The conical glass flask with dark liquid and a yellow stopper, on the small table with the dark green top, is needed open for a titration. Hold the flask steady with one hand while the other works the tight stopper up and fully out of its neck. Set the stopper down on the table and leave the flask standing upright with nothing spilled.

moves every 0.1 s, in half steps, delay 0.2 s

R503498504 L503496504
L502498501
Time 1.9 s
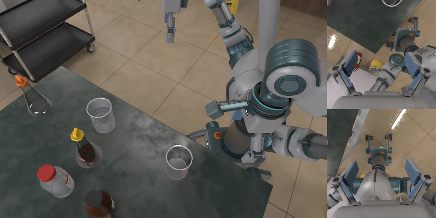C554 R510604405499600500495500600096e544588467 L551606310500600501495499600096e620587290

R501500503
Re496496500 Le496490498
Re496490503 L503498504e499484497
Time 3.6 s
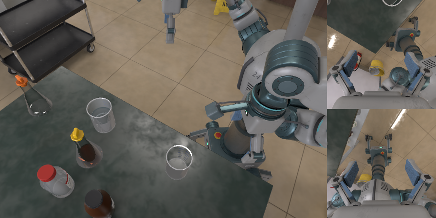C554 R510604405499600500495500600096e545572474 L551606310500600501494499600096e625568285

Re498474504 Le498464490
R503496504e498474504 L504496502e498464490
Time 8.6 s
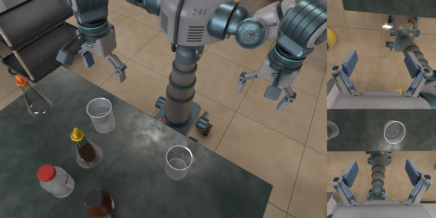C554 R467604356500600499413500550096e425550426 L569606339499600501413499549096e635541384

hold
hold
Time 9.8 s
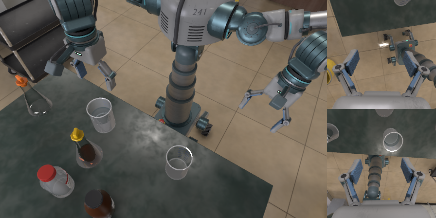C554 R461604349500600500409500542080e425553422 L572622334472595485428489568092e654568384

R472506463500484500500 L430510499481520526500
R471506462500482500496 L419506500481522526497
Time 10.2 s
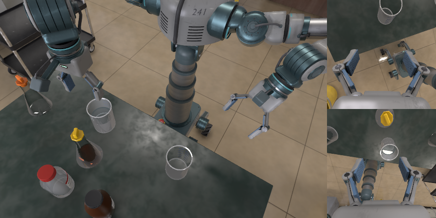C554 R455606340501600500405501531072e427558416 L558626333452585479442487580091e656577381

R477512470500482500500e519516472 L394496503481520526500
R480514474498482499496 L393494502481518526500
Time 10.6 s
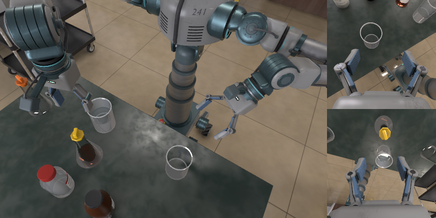C554 R449608332500600500402500517064e430562410 L536627332434571477459490591089e650599362

R485516485500482500500 L389494504483518523500
R488518489498482499496 L392496504483516523500
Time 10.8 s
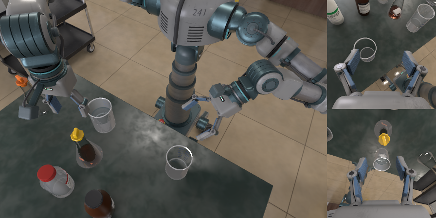C554 R448610329500600500401500511060e431563408 L524627332426564478466492594088e641617353

R490520493498484499500 L393498502487514520500
R492518494499486502496 L394502498490510515500
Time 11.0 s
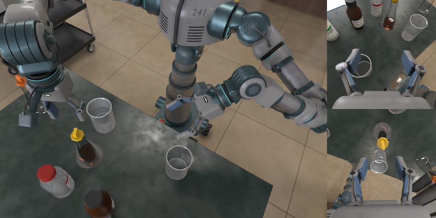C554 R446613327500600500400500504057e432566406 L511626332420556480473496596086e629629346

R495516497499488502500 L395508496493504510500
R498516499500488500496 L395512496498502504497
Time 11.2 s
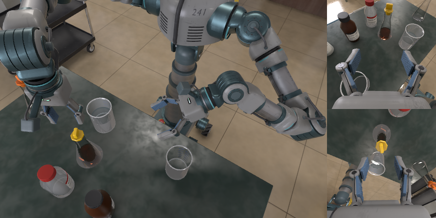C554 R445615326500600500400500498053e431567406 L499627332415550482479498598086e618637342

R499512502500490500500 L396516495
R499508502500492500496 L398522491502498501497
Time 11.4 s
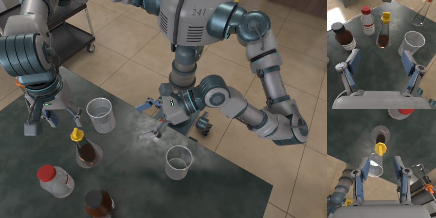C554 R445617325500600500400500494051e431569405 L490628331414547483480500598086e606642340

R500506504 L409526492e420512496
R500502504498498499500e498516495 L421528492e438496494
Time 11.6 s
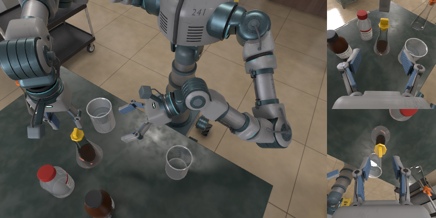C554 R444618325500600500400500490048e431570404 L479629330413547483481500598083e594644338

R500500504 L443522492e463484489
L467516494e483480489
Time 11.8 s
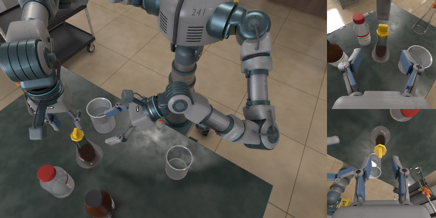C554 R444620325500600500401500488044e431570404 L466633329413547483481500598081e585646337

L488508496e495486493
L499502497
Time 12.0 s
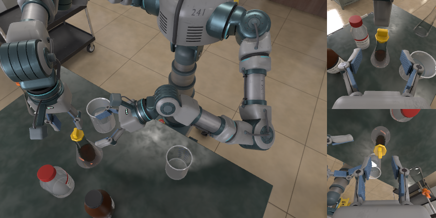C554 R444620325500600500401500488044e430571404 L460636329413547483481500598081e580644336

hold
R501496503
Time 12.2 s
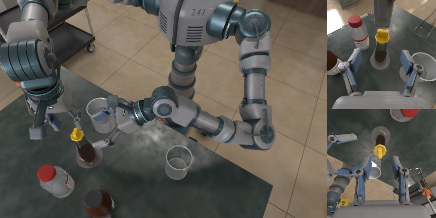C554 R444620325500600500401500488044e430571404 L459636328413547483480500598081e580642335

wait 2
R502496505 L501496503
R502494505 L503494504
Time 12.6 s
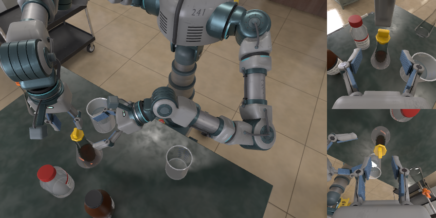C554 R444620325500600500401500488044e430571404 L459637328413547482480500598081e580642335

hold
R500496504
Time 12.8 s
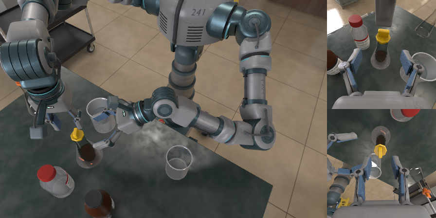C554 R445620325500600500401500488044e430571404 L459637328413547482480500598081e580642335

hold
hold
R502506505 L492506502
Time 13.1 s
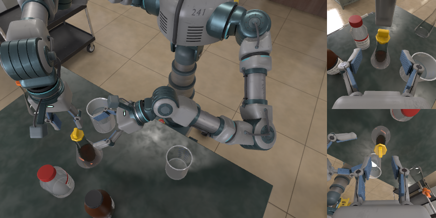C554 R445619325500600500401500488044e430571405 L459636328413547482480500598081e580642335

R504514509 L480514503500500500493
R502528508 L463526501
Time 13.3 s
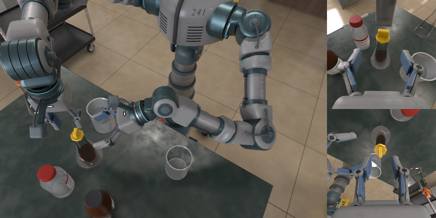C554 R445619325500600500401500488044e430571405 L459636328413547482480500598081e580642335

R501538507500500500497 L449534498500500500489e464494499
R502540505 L445534498e462488495
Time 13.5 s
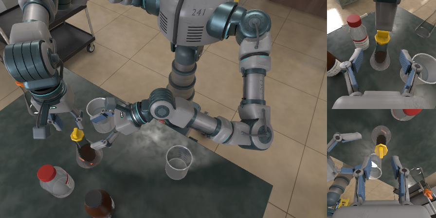C554 R445622326500600500401500488044e429572405 L456639328413547483480500598074e578643335

R502532505 L453524495500500500491e465488497
R502520505 L467516498e472492501
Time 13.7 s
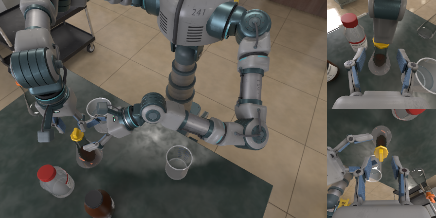C554 R445627326500600500401500488041e428573405 L450643327413547482480500598066e574643335

R500510504 L481506501e481498501
R501504503 L493502501
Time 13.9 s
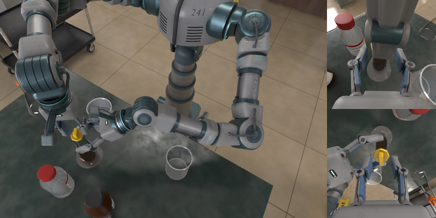C554 R445630326500600500401500488041e427575405 L445646326414547483480500598058e571642335

hold
hold
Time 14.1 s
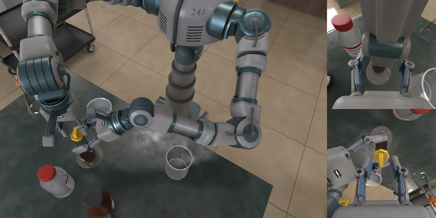C554 R445631326500600500401500488041e427576405 L444647326414547483480500598058e569641335

L503496504500500500460
L501496503500500500460
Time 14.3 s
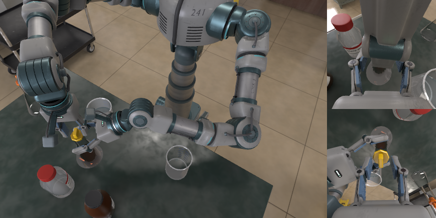C554 R445632326500600500401500488041e427576405 L444647326414547483480500598058e568642335

L501498503500500500460
R501498503 L501498503500500500460
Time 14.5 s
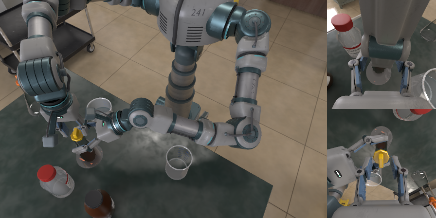C554 R445631326500600500401500488041e427576405 L444647326414547483480500598054e568641335

L501498503500500500469
L501498503
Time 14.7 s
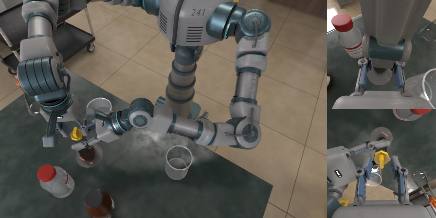C554 R445631326500600500401500488041e427576405 L444647326414547483480500598031e568641335

L501498503500500500500
hold
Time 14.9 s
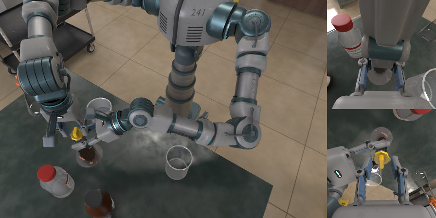C554 R445631326500600500401500488041e427576405 L444647326414547482480500598031e568641335

hold
R501496503500500500460
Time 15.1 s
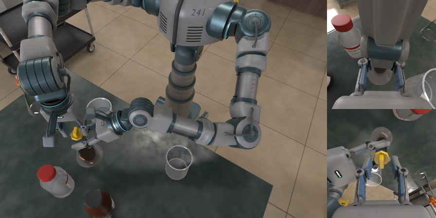C554 R445632326500600500401500488041e427576405 L444647326414547482480500598031e568641335

hold
hold
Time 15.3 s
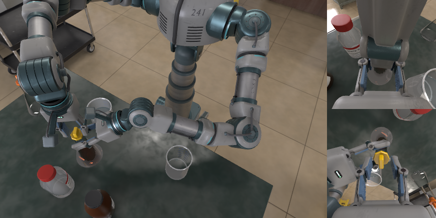C554 R445632326500600500401500488041e427576405 L444647326414547482480500598031e568641335

hold
R501498503
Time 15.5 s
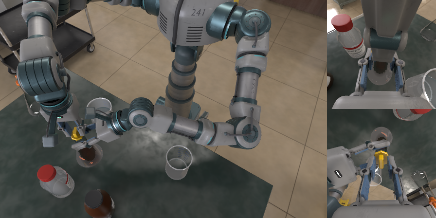C554 R445631326500600500401500488025e427576405 L444647326414547482480500598031e568641335

hold
R501496503
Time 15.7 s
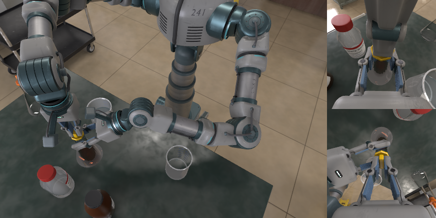C554 R445631326500600500401500488009e427576405 L444647326414547482480500598031e568642335

R501494503500504500500 L501502503e502492496
R501490503500510500500 L501504503e503486495
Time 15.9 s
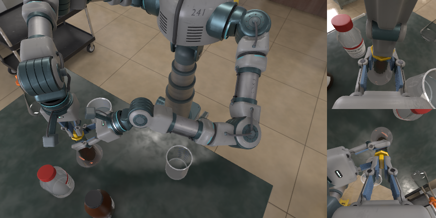C554 R445631326500600500401500488009e427576405 L444647326414547482480500598031e568642335

R501484503500516500500 L501506503e501488494
R501480503500520500500 L501508503e500492496
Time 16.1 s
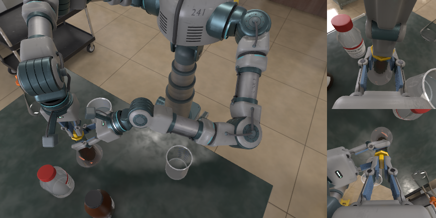C554 R445631326500600500400500490009e427576405 L444647326413547482480501598031e569641335

R502474501499522502500 L502510501
R501474503499520502500
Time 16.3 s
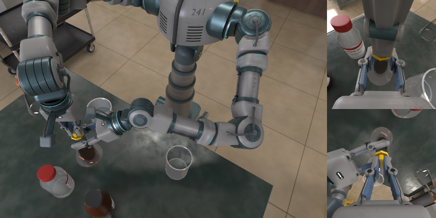C554 R445631326500600501400500496009e427576405 L444647326413546483481500598031e569639334

R501484503500518500500
R500484500500516500500
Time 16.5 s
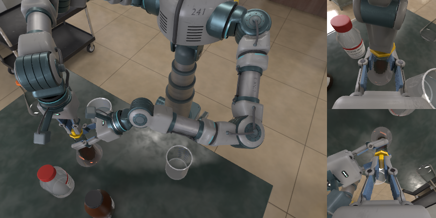C554 R445628327500600500400500505009e428574405 L444647326413546482480501598031e569639334

R500480500500512500500 L501506498
R500478500500508500500 L501504498
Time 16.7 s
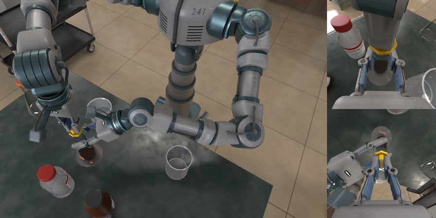C554 R445626327500600500401500511009e428573405 L444647326413546482480501598031e569639334

R502478501500506500500 L502500501
R501484503 L502498501
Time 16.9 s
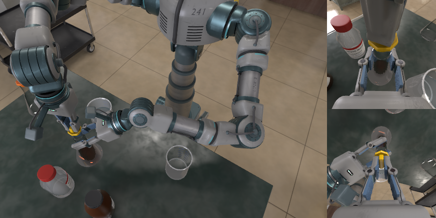C554 R445624327500600500401500515009e428572405 L444647326413546482480501598031e569639334

hold
R501496503
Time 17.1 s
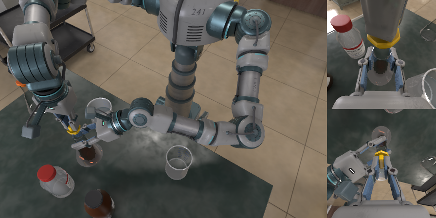C554 R445623326500600500401500517009e429572405 L444647326413546482480501598031e569638334

hold
hold
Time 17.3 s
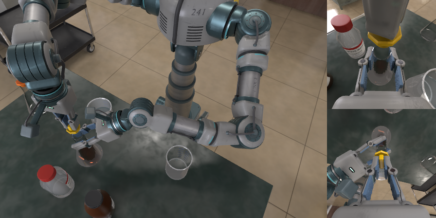C554 R445622326500600500402500517009e429571406 L444647326413546482480500598031e569638334

R493496510 L502498501501500498540
R480496521 L502498501501500498540
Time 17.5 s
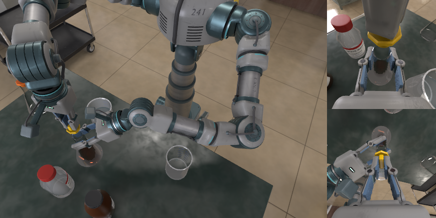C554 R445622326500600500401500517009e429571405 L444647326413546482480500598031e569638334

R461496536 L501498503500500500539
R446500546
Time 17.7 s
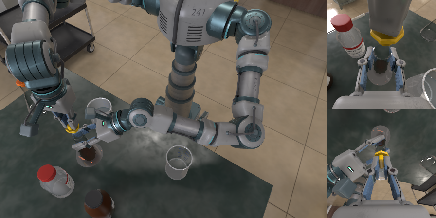C554 R445622327500600500401500517009e428571406 L444647326413547482480500598033e569638334

R436514557
R434532560e449516550
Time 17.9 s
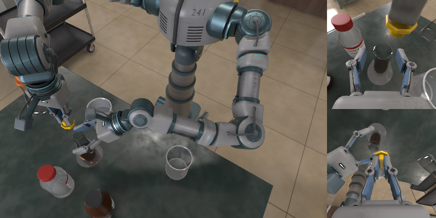C554 R441622330500600500401500517009e424571410 L444647326413547482480500598064e569638334

R443558551e456526540 L505492503
R457578538e465536527 L516488504500500500503
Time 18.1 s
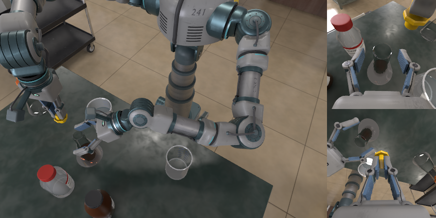C554 R432624337500600499401500517009e418571415 L444647326413547482480500598072e569638334

R473588524e476542512 L528482506
R487588516e484544500 L540476510
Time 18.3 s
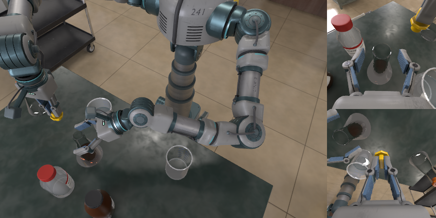C554 R426632342500600500401500517009e413573421 L444646326413547482480500598074e570638333

R495582509500500500500e491540495 L553468510
R499574506 L561460512500500500503
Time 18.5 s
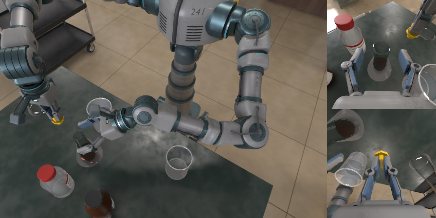C554 R423642344500600500401500517009e410578423 L448645327414547482480500598075e572638333

R501564503 L564454511
R501554503 L561456512
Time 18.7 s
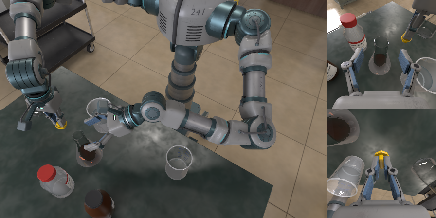C554 R422651345500600500401500517009e408582423 L454641328414547482480500598077e577637332

R501542503 L551460511
R501534503 L540464510
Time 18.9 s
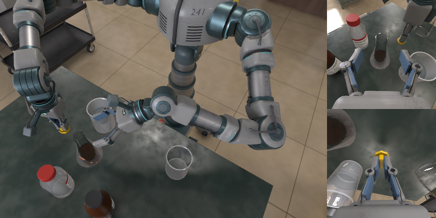C554 R422658345500600500401500517009e408586423 L461637329414547482480500598078e583634331

R502522501 L526474507
R502512501 L516482504500502500503
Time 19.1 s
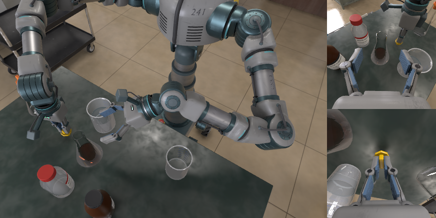C554 R422663345500600500401500517009e407588422 L466633331414547482480500598078e587632331

R502504501
hold
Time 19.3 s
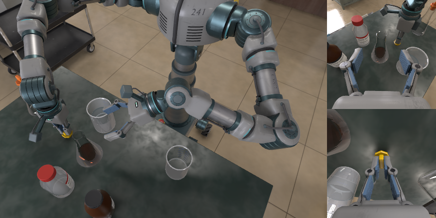C554 R422666345500600500401500517009e407590422 L468630331413547482480500598078e590630330

hold
hold
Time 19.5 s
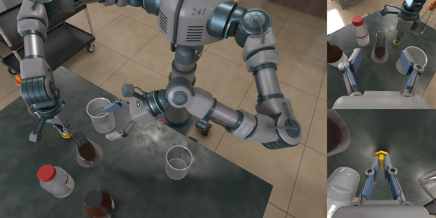C554 R422666345500600500401500517009e407590422 L469630331413547483480500598081e591630330

hold
R501502503500500500525
hold
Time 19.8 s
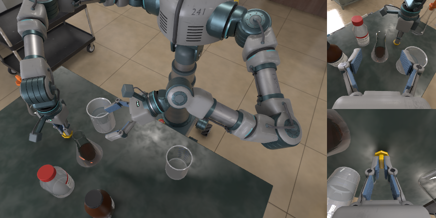C554 R422666345500600500401500517009e407590422 L469630331413547483480500598081e591630330

hold
hold
